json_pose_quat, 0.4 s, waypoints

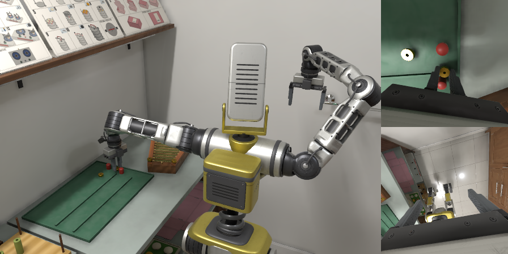R 376 -148 433, 0 0 -100, 0 -100 0, 110. L 170 688 30, 0 0 -100, 97 -26 0, 23. Base. Camera -1030 -328 960, 81 41 -42, 44 -90 -1
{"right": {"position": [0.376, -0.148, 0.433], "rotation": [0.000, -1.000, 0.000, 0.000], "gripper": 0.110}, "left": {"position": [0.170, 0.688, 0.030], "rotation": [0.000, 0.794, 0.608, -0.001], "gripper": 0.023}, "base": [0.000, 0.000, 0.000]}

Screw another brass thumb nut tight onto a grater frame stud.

{"right": {"position": [0.376, -0.148, 0.434]}, "left": {"position": [0.173, 0.687, 0.077], "rotation": [0.000, 0.748, 0.664, -0.001], "gripper": 0.000}}
